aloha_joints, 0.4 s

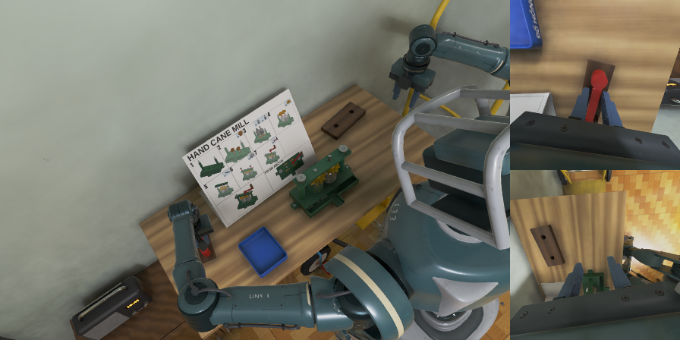R joints 95 69 -76 111 99 -107 124, 400 -332 257, 0 0 -100, -99 -16 0, 45. L joints 85 57 -104 75 -88 73 4, 510 413 40, -1 0 -100, 24 97 0, 23. Torso joints 384. Base. Camera -23 404 1053, 53 -23 -82, -57 -81 -14
[1.487, 0.999, -1.808, 1.304, -1.532, 1.270, 0.063, 0.21, 1.665, 1.208, -1.334, 1.931, 1.720, -1.864, 2.159, 0.41, 0.384, 0.000, 0.000, 0.000]

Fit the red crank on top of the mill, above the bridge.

[1.493, 1.002, -1.807, 1.309, -1.532, 1.277, 0.065, 0.00, 1.665, 1.208, -1.334, 1.931, 1.720, -1.864, 2.159, 0.41, 0.384, 0.000, 0.000, 0.000]
